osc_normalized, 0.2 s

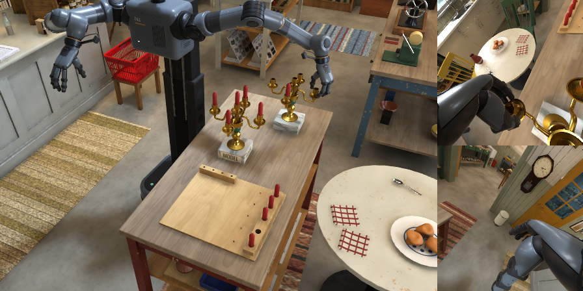R 606 -25 424, 0 0 -100, 100 0 0, 96, tips 17 -13 122, 29 106 123, 6 107 125, -18 107 121. L -107 759 241, -11 -30 -95, -40 -86 32, 36, tips 17 -21 124, 26 -73 125, 6 -73 124, -13 -40 66. Base. Camera 1508 1141 1205, -68 -38 -63, -49 87 0

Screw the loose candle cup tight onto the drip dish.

[0.000, 0.000, 0.000, 0.000, 0.000, 0.000, -1.00, 0.000, 0.000, 0.000, 0.000, 0.000, 0.000, 0.000, 0.000, 0.000, 0.000, 0.000, 0.000, -0.007, 0.004, -0.005, -0.013, 0.031, 0.619, 0.25, 0.000, 0.000, 0.000, 0.000, 0.000, 0.000, 0.000, 0.000, 0.000, 0.000, 0.000, 0.000, 0.000, 0.000, 0.000]
